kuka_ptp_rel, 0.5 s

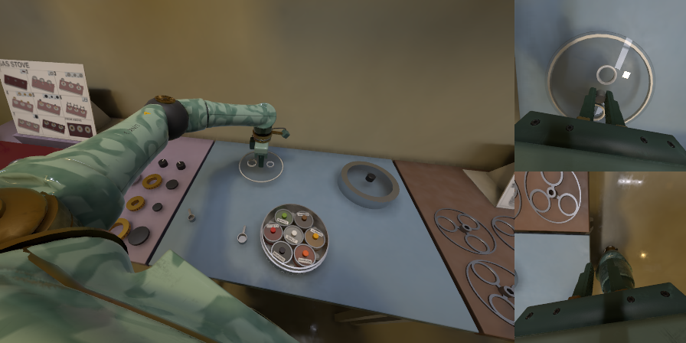R joints 117 88 -113 125 -124 107 -122, 345 -402 182, -1 0 -100, -82 -57 1, 25. L joints 87 34 -101 62 115 -87 -10, 582 283 54, 0 1 -100, -91 -42 0, 17. Torso joints 358. Base. Camera 128 40 554, 59 34 -73, 50 -87 0

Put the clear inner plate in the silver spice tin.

R: PTP_REL {A1 0.21, A2 0.02, A3 0.17, A4 0.03, A5 0.00, A6 0.38, A7 -0.17}
L: PTP_REL {A1 8.44, A2 3.41, A3 -4.87, A4 25.93, A5 0.38, A6 -1.56, A7 21.98}
L: GRIP(0.0)
SET_torso({t1 -1.6})
